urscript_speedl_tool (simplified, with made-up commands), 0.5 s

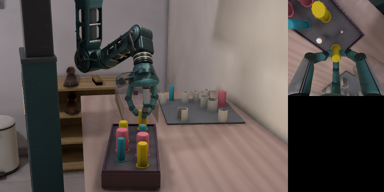R 0 391 1115, -1 100 -1, -20 0 98, 22, tips 0 -19 152, 17 10 153, -17 10 152. Base. Camera 1279, 0 29 96, 100 -1 0

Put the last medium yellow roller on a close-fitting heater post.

speedl(in_tool([0.000, 0.000, 0.006, 0.00, 0.00, 0.00]), a=5)
rq_move(211)
set_thumb([0.000, -0.021, 0.008])
set_index([0.022, 0.017, 0.010])
set_middle([-0.018, 0.011, 0.008])
set_base([0.000, 0.000, 0.000])
